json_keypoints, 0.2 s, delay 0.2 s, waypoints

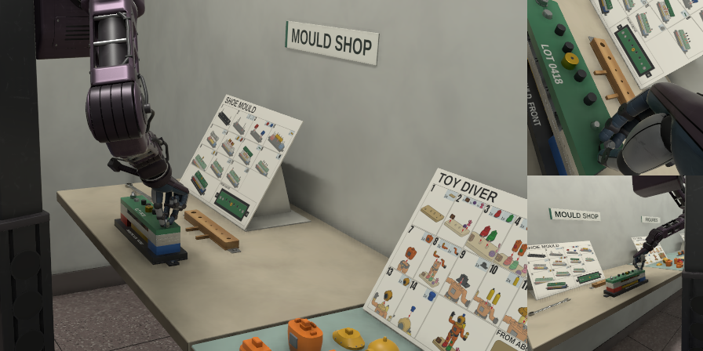R 197 -157 87, 0 1 -100, 95 31 0, 6, tips 11 27 105, 20 44 105, 5 47 105, -8 35 48, -18 34 43. Base. Camera -674 -1326 594, 68 68 -27, 72 -70 4
{"arm": {"points": [196.8, -157.7, 207.4, 184.5, -160.6, 87.3, 208.9, -152.8, 87.4], "thumb": [10.9, 27.4, 104.7], "index": [20.0, 44.4, 104.8], "middle": [5.0, 46.8, 104.9], "ring": [-7.9, 34.6, 47.8], "little": [-17.9, 34.4, 43.4]}, "base": [0.0, 0.0, 0.000]}

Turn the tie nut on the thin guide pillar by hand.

{"arm": {"points": [196.3, -155.8, 207.5, 186.9, -154.0, 87.5, 206.4, -158.2, 87.6], "thumb": [14.6, 40.9, 100.5], "index": [19.0, 40.8, 103.3], "middle": [5.0, 42.1, 102.7], "ring": [-8.0, 34.8, 47.6], "little": [-17.9, 35.4, 42.4]}, "base": [-0.1, 0.4, 0.000]}
